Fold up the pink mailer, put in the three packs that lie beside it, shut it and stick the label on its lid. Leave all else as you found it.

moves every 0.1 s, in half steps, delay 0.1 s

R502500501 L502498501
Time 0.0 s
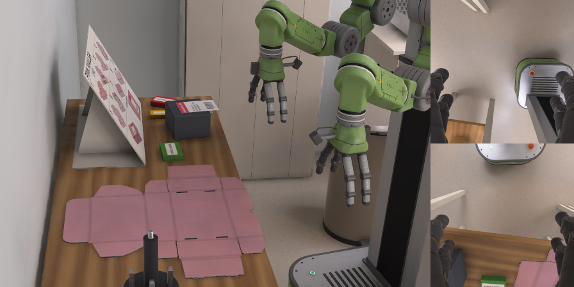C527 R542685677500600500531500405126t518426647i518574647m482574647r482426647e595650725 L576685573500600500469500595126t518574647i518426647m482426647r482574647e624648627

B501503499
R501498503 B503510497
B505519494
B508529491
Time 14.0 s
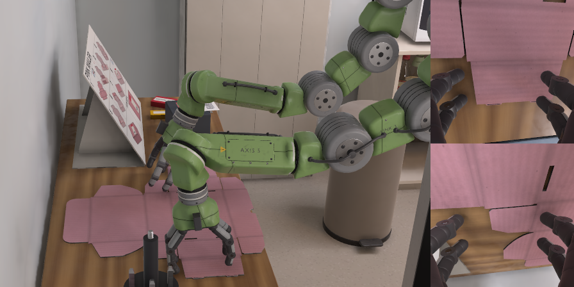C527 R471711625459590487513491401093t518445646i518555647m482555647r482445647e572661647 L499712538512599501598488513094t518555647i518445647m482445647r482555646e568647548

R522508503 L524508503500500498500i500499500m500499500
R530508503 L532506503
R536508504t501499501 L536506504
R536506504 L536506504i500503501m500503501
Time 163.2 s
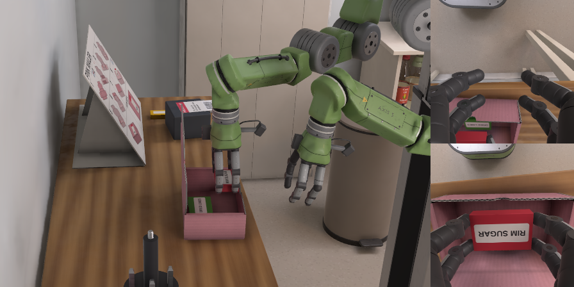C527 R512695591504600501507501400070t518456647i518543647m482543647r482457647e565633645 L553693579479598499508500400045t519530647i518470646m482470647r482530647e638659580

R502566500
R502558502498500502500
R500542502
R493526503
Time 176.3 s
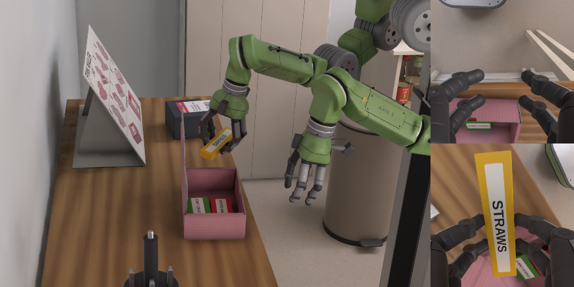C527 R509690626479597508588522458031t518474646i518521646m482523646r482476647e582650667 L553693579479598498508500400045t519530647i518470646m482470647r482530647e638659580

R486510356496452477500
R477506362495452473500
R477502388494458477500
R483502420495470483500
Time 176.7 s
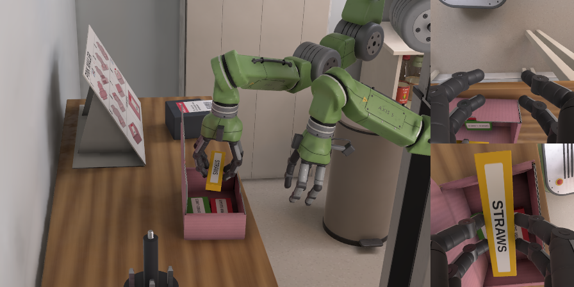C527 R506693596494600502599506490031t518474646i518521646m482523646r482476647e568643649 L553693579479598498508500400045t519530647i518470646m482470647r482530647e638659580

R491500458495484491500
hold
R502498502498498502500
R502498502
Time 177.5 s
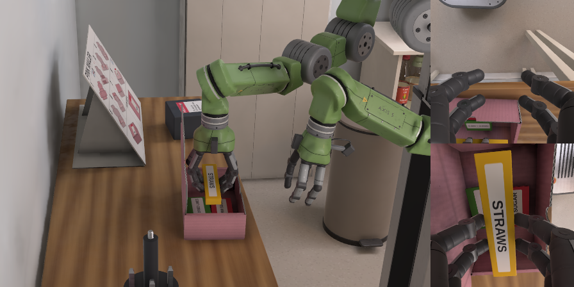C527 R505697588500600500600500501031t518474646i518521646m482523646r482476647e560639641 L553693579479598499508500400045t519530647i518470646m482470647r482530647e638659580

R504552503
R502544502
R502534500
R502518500
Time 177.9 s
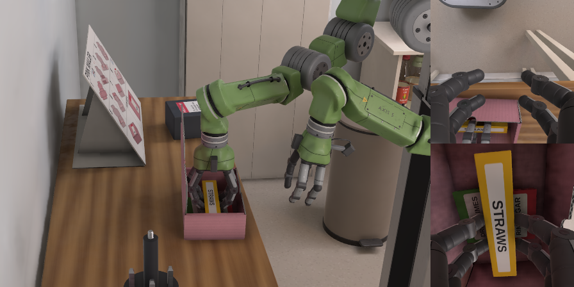C527 R505707588500600501600500501031t518474646i518521646m482523646r482476647e560643641 L553693579479598499508500400045t519530647i518470646m482470647r482530647e638659580

hold
hold
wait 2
R501498504
hold
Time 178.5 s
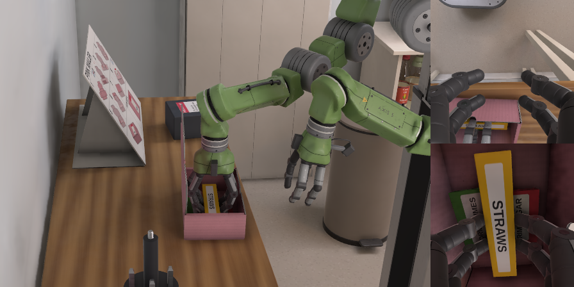C527 R505709588500600500600500501031t518474646i518521646m482523646r482476647e561644641 L553693579479598499508500400045t519530647i518470646m482470647r482530647e638659580

R501498504
hold
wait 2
Rt500502500i500496499m500495499r500506499 Lt500495500i500505500m500505500r500495500
Rt500499500i500499500m500499500r500501500
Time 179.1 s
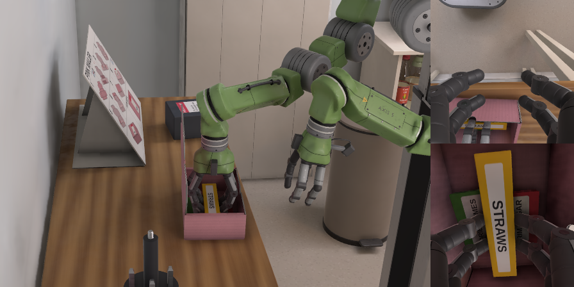C527 R505709588500600500600500501031t518474646i518521646m482523646r482476647e561644641 L553693579479598499508500400044t519530647i518470646m482470647r482530647e638659580

Ri500501500m500501500r500499500 Lt500495500m500505500r500495500
Rt500498500i500502500m500502500r500499500 Lt500497499i500504499m500504499r500495499
Rt500498500i500502500m500502500r500498500 Lt500494499i500509498m500510498r500490498
Rt500497500i500503500m500503500r500497500 Lt500499500i500502500m500502500r500497500
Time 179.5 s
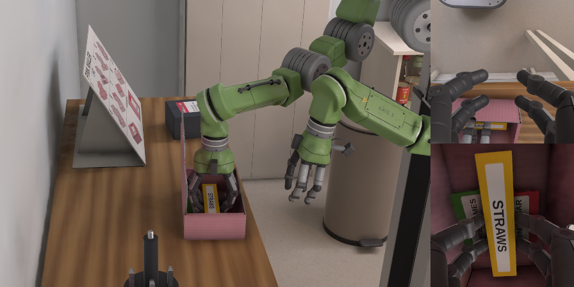C527 R505709588500600500600500501035t518472646i518523647m482525647r482475647e561644641 L553693579479598499508500400033t519524646i518475646m482476646r482524646e638659580

Rt500494500i500510500m500508500r500491500 Lt500496500i500506499m500506499r500494499
Rt500496500r500490499 Lt500503501i500496501m500496501r500505501
Rr500490499 Lm500496501
Rm500503500r500496500 Lr500505501
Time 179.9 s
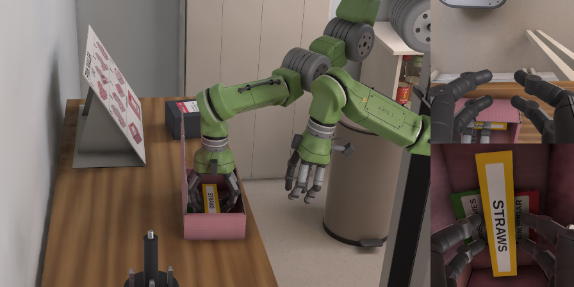C527 R505709588500600500600500501048t518467646i518531647m482531647r482467647e561644641 L553693579479598499508500400027t519522646i518479646m482479646r482521646e638659580

Rt500500501m500502500r500501500 Lt500501500
R502496502i500501500m500502500
R502486502m500502500
R502470500m500501500
R502450500
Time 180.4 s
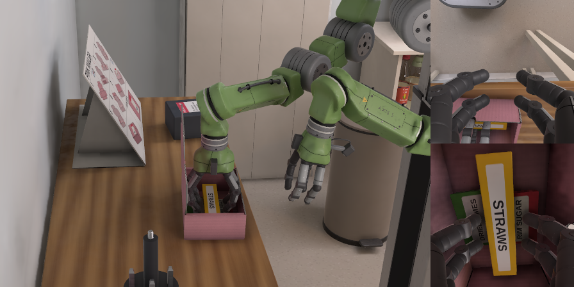C527 R505708588500600500600500501050t518467647i518533647m482533647r482466646e561644642 L553693579479598499508500400033t519524647i518476646m482476647r482524647e638659580

R502428502
R509424530498498502500 L489490504496512499500
R519434580495496505500 L468476509489536496500
R522444621497498508500 L445460515483560495500
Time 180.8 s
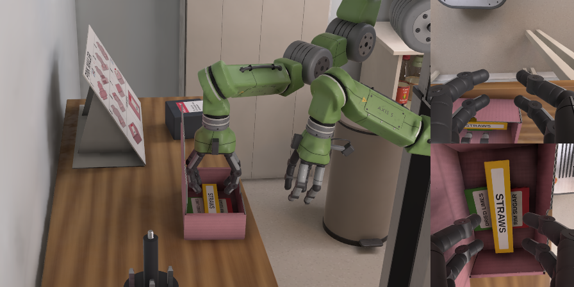C527 R505694590499600499600502502050t518467647i518533647m482534647r482466646e562640643 L552693579479598498505499400033t519524647i518476646m482476647r482524647e637659580

R514442642501498508500 L426450518481578495500
R505442647505500507500 L414444516481588493500
R495442645507502505500 L410442513485592493500
R493442645508502503500 L409440513489592494500
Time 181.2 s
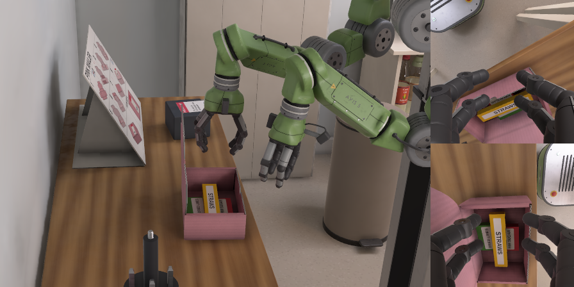C527 R508682618492600498600508503051t518467647i518533647m482534647r482466646e574642661 L537683581483598496453488413033t519524647i518476646m482476647r482524647e616658579

R497442646505500505500 L410442513491592494500
R502448628501498504500e522504538 L420446515490586496500
R504458604499498504500e512512526 L432452515490576496500e457472503
R503476567 L454466510492552499500
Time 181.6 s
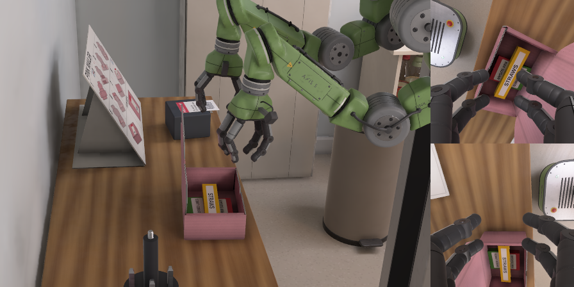C527 R507670647488599499599512503051t518467647i518533647m482534647r482466646e580640671 L518671584486599499408487463033t519524647i518476646m482476647r482524647e594647581

R503490531502500500500 L477484504496524499500
L496498501500506500500
hold
hold
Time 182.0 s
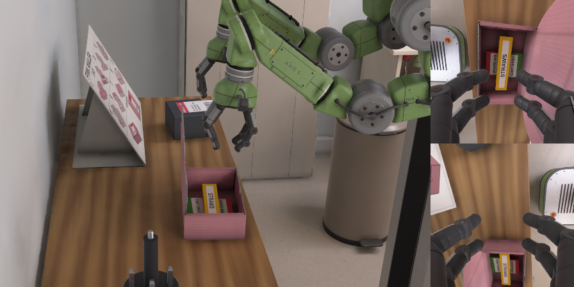C527 R507667656486599499599514503051t518467647i518533647m482534647r482466646e581641674 L511667586487599499402487487033t519524647i518476646m482476647r482524647e587642581

hold
hold
L502498500 B501508500
B504522500
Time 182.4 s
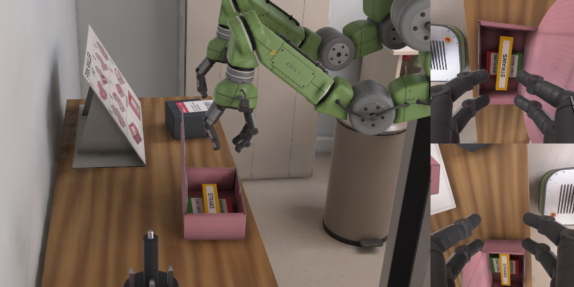C527 R507667656486599499599514503051t518467647i518533647m482534647r482466646e581641674 L512667586487599499402487486033t519524647i518476646m482476647r482524647e587642581

B506537500
B508547501
B508550501
B507547501
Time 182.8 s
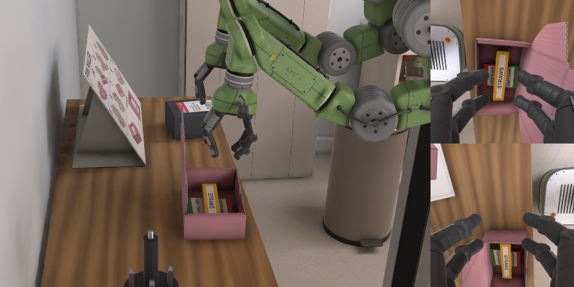C527 R506667643487599499599513503051t518467647i518533647m482534647r482466646e580640660 L511667573487599499402487486033t519524647i518476646m482476647r482524647e586642568

B506537500
R505500515 B504522500
hold
hold
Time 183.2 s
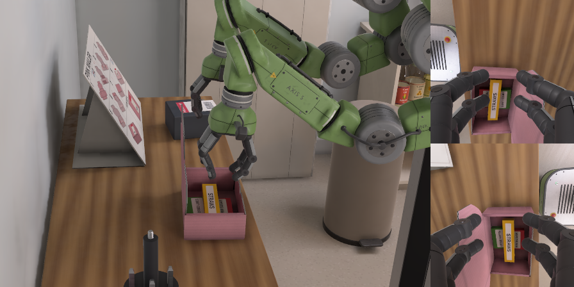C527 R504666623486599500599514504051t518467647i518533647m482534647r482466646e579641643 L509667553487599500402487486033t519524647i518476646m482476647r482524647e585642551

hold
hold
hold
hold
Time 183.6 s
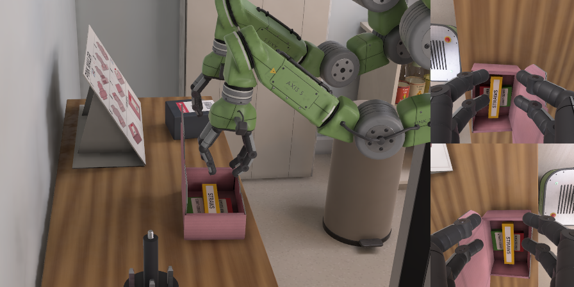C527 R504667627487599499599514503051t518467647i518533647m482534647r482466646e579641644 L509667557487599499402487486033t519524647i518476646m482476647r482524647e585642552

hold
hold
hold
hold
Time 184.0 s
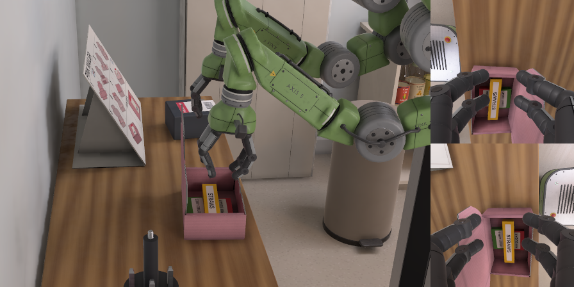C527 R504667625487599500599513504051t518467647i518533647m482534647r482466646e579641644 L509667555487599499402487486033t519524647i518476646m482476647r482524647e585642551

R484498497t500505500i500496500m500496500r500504500 L483496505
R461496491500498500500i500495500m500495500r500505500 L460494505
R440494485500496498500t500506500i500495500m500495500 L437492509500502500500
R427492485500496500500t500505500i500495500m500495500r500505500 L425492513e432480508
